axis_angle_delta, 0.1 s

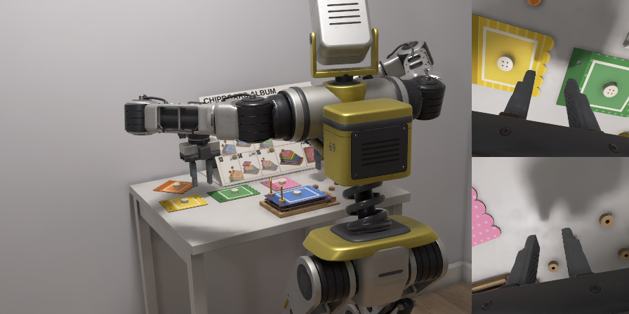R 434 -131 57, 0 0 -100, 1 -100 0, 29. L 461 253 56, 0 0 -100, 13 -99 0, 36. Base. Camera -1268 672 653, 92 -28 -29, -31 -95 -5

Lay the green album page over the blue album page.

right position: 0.0 0.0 0.0; rotation: -0.61 0.39 0.69 0.1
left position: 0.0 -3.4 -0.3
